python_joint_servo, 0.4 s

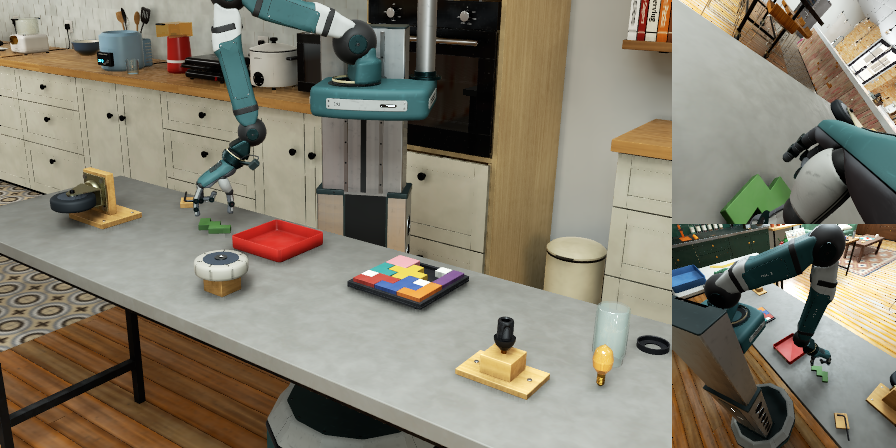R joints 69 62 131 -50 -7, 205 -357 913, -7 -3 -100, 44 -90 -1, 48, tips 15 4 124, 15 91 126, 6 43 74. Torso joints 864. Base. Camera 2084 397 1561, -92 -20 -33, -21 98 -1
arm.servo_j([1.212, 1.075, 2.293, -0.870, -0.117])
arm.gripper.move(0.048)
arm.move_thumb(0.015, 0.004, 0.124)
arm.move_index(0.015, 0.091, 0.126)
arm.move_middle(0.006, 0.043, 0.074)
torso.move(0.864)
base.move(0.000, 0.000, 0.000)

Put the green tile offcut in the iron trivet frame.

arm.servo_j([1.290, 1.135, 2.218, -0.857, -0.075])
arm.move_thumb(0.015, 0.003, 0.124)
arm.move_middle(0.006, 0.044, 0.074)
